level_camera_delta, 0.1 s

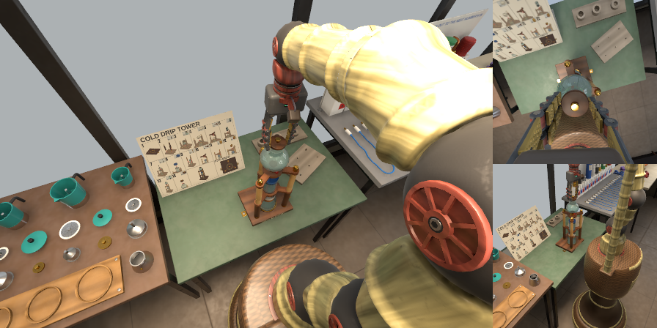R 94 507 445, 0 100 0, 99 0 16, 52. Base. Head -23 55. Camera 961, 0 82 57, 100 0 0

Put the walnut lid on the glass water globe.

R499503501500500500494
